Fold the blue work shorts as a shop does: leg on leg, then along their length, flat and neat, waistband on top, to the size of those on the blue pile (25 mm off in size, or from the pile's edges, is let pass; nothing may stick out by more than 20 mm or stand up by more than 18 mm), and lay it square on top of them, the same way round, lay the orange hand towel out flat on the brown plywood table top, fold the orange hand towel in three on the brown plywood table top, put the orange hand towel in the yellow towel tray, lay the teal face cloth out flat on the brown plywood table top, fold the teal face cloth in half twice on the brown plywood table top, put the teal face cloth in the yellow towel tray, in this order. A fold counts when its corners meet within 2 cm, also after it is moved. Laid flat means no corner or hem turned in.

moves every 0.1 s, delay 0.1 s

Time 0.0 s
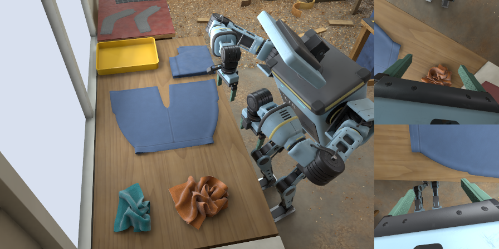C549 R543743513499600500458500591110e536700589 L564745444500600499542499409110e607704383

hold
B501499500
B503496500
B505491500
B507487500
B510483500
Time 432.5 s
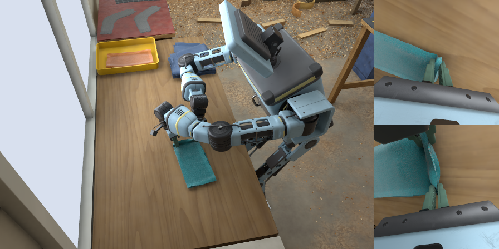C549 R507799485492596472467524591007e500752576 L486800476525595484468524592011e532735439

hold
R500505499
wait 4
R501501498502501500500 L501501496501500499500
R501496497503501501500 L501496495502500500500
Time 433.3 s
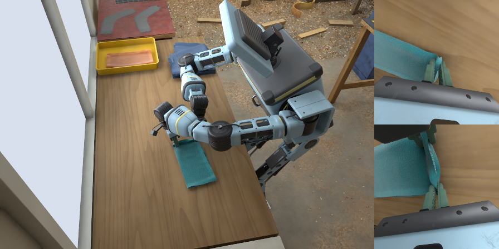C549 R507799485492596471467525591007e500752576 L486800476525595484467524591011e532735439

R502489495504501502500 L501489494504500501500
R502484494506500502500 L502483493505500502500
R503483493508500502500 L503482492507500502500
R503483491508500503500 L503483491509500502500
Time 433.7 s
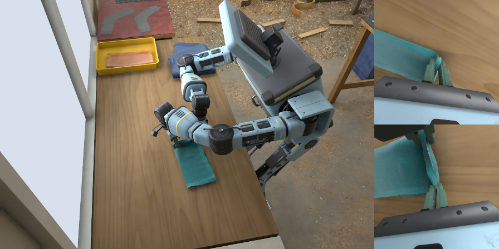C549 R508795483490597477467518593005e498749571 L487795474524596489467519593011e533733432

R503484489510500504500 L503484489510500503500
R504486489511500504500 L503485489511500504500
R504490490510500504500 L503489490510500503500
R503493493507500503500 L503493493507500502500
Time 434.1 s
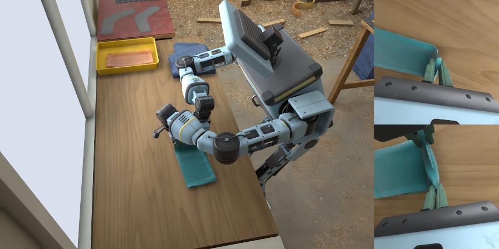C549 R509788479485598491467503594005e497742557 L488788470519598503467504594011e537731419

R501497497504500501500 L501497496
R500500499 L500499499501499501500
hold
L500500500500500500500
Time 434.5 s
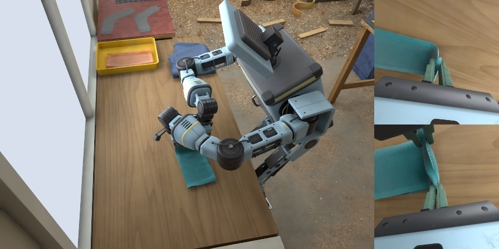C549 R510786477483598498467496594005e498739551 L489786468517598509466497594011e539731414

hold
B500503500
B500509500
B499515500
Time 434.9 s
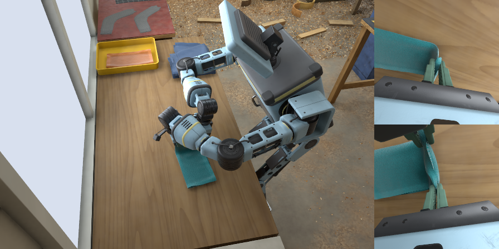C549 R510786476483598498467496594005e498739551 L489786467517598509466497594011e539731413

B499521500
B499525500
B499529501
B498532501
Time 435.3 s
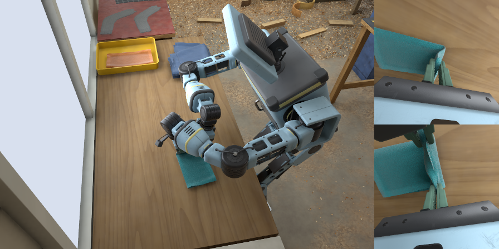C549 R513786467483598498467496594005e501739543 L492786458517598509466497594011e542731405

B498535500
B498535500
B499535500
R500500501 B499533501
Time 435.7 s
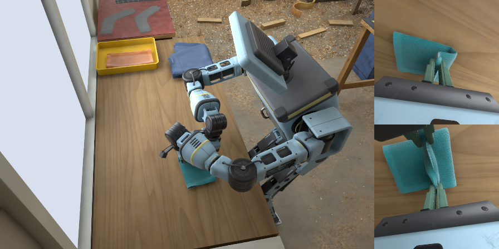C549 R518786452483598498467496594005e506739529 L498786443517598509466497594011e547731391

B499531501
B499528500
B499524500
B499518500
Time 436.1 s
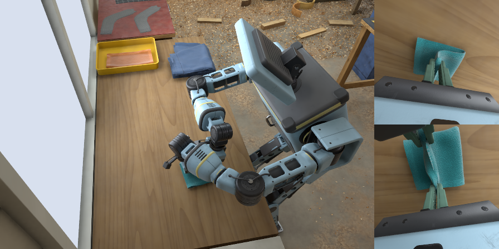C549 R523786440483598498467496594005e510739516 L502786431517598510466497594011e551731378

B499513500
B499507500
hold
hold
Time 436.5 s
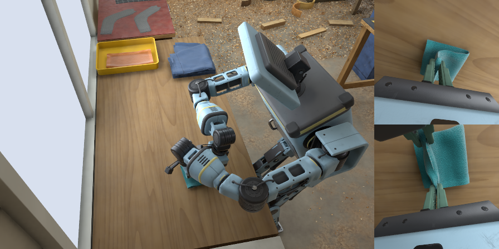C549 R525786435483598498467496594005e512739510 L504786426517598510466497594011e554731372

hold
hold
hold
hold
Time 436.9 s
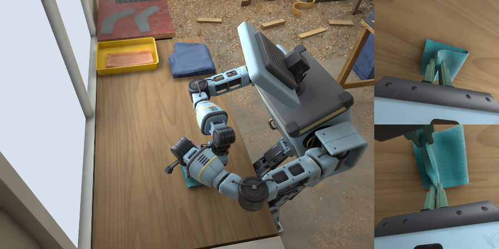C549 R524786435483598498467496594005e512739510 L503787426517598509466497594011e554731373

R500500500
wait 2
R499497502501500501500 L499498502501500501500
R498495504503500501500 L498495505503500501500
R497492506504501501500 L497492508505501501500
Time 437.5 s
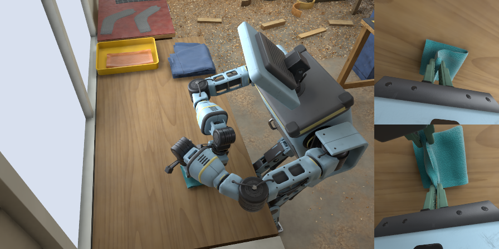C549 R524785436482598499467495594005e512739510 L503786427516598511466495594011e554731372

R496491508505501502500e498484498 L495491511506501502500
R495491510506500503500e497479499 L494491512506501502500
R494492510506500502500e498481498 L494492512506501502500
R494493510506500502500e498484501 L494493513505500502500
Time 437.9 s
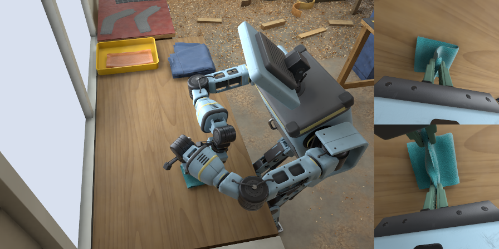C549 R522781439479598507468487594005e512733509 L501782431514597519468487594011e553731373

R494493510505500502500e498485502 L494494513504500502500
R495495509504500501500e498486504 L495495511504500502500
R496497507e499489502 L496497507503500501500
R498499503501500500490e500493500 L498498504
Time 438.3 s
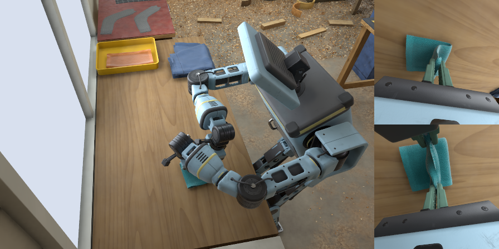C549 R520779443477597513468480593005e511727510 L499780436511596525468480593011e553731375

R500500501501500500500
L500500500
hold
hold
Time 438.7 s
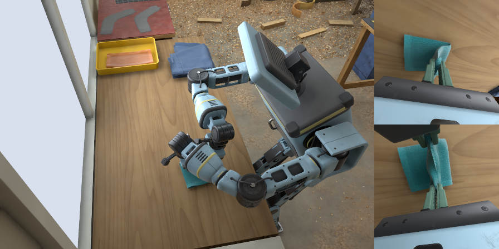C549 R520779444477596514468479593004e511725510 L498780437511596525468479593011e552731376

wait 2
R501503498501500501500 L500502498501500500500
R502506496502500501500e502494491 L501505495502500501500
R503508493503500501500e503490488 L502508492503500501500
R503509491504500501500e505494483 L503509491503500501500
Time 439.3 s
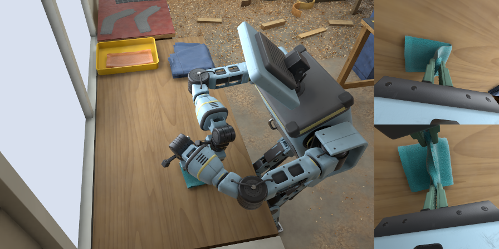C549 R520780443476596515469477592004e511724508 L499781436511596527469477592011e553732374

R503511491504500501500 L503510491504500501500
R503512492504500501500 L503512490504500501500
R503512492504500502500 L503512491504500501500
R503511491504500502500 L503511492504500502500
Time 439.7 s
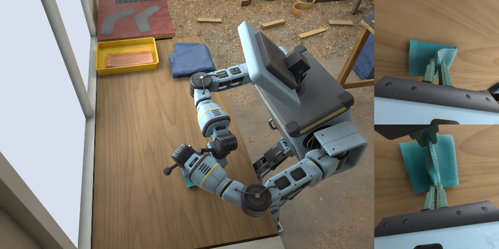C549 R522785439475594521469472591004e513723501 L500786432509594533469472591011e556736369

R503512491503500501500 L502512491504499502500
R503512492503500501500 L503512491503500501500
R503512493504500502500 L503512492504500501500
R503511493505500502500 L502511492504500502500
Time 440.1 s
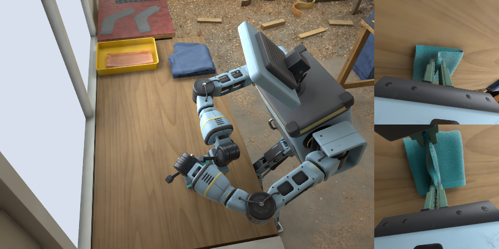C549 R523790435473593526470466589004e516726494 L501791428507592538470466589011e560740364

R503509494504500501500 L502509493504500501500
R502506496503500501500 L501506495503500501500
R501503498 L501504498
hold
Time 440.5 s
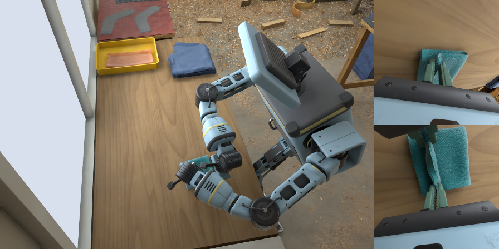C549 R524794433471590531471461587004e519728489 L502795425506590543470461587011e563743360

R500501500
hold
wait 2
R501499499499500499500 L500499499499500499500
R501499498498500498510 L500499499497500499510
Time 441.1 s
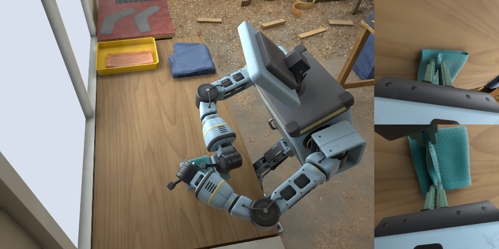C549 R524794433471591531471461587004e519728488 L502795425506590543470461587011e564744360

R501500497495500498500 L500500498495500498503
R502500495493500497516 L501500497492500497506
R502500495491500497500 L502500496490500497500
R502501495490500497510 L502500496490500497516
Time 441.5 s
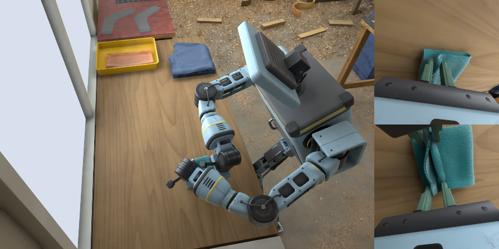C549 R524794431474594523469469590024e518729491 L503794424509594534469470590024e562742362

R502501494490500497500 L502501495490500497500
R502500494490500496510 L502501494491500497510
R502499495492500497500 L502500494492500497500
R502499495493500498505 L502500495493500497506
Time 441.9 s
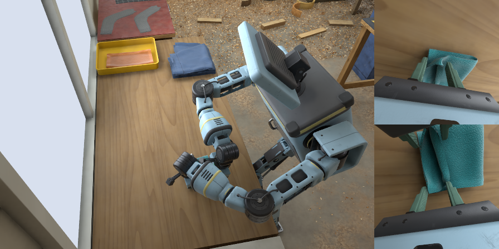C549 R525794429479597509468485594045e516730496 L503795422513597521468484593043e559738365

R502500495495500498500 L501499496495500498500
R501500496 L501499497497500499500
R500500498499500500500 L501500498
hold
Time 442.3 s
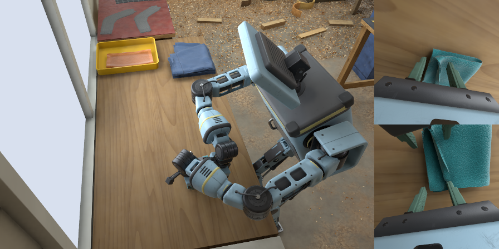C549 R526794427481598503468491594050e515731498 L504794420516598514468492594050e557736367

hold
hold
R500497500
R500494500499500499500
R500492501
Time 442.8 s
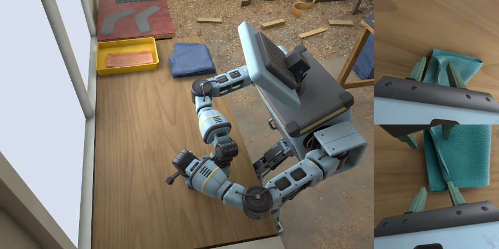C549 R526793427481598502468491594050e515731499 L504794420516598514468492594050e557736367

R499493503498501499500
R498494506
R497496509499500500500
R497499510499500500500
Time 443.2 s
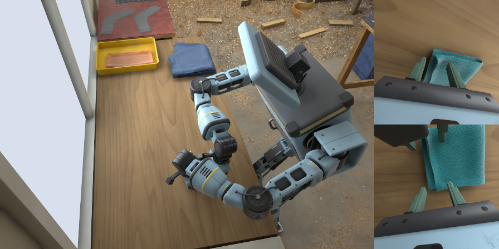C549 R525790429482598500468494595050e514730501 L504794420516598514468492594050e557736367

R498503509
R499505507
R499505505
hold
